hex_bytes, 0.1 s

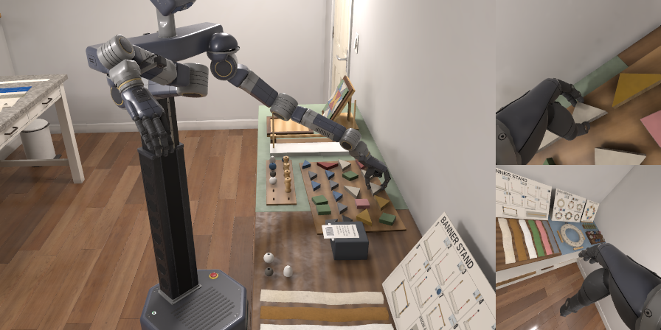R -243 472 1059, 2 100 -2, 62 -3 -78, 96, tips 15 -12 123, 21 106 124, 4 106 125, -13 107 122, -28 104 102. L 482 980 1680, 0 100 0, -100 0 -2, 38, tips 15 -19 125, 24 -72 126, 6 -73 126, -10 -40 60, -21 -40 55. Base. Camera 1009, -2 46 89, 100 4 0

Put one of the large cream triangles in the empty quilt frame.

8008008008008008000008008008008008008008008008008008008008008008008007FE7F4800800800C098027ED7FF8008008008008008008017FA7EF800800800800800800
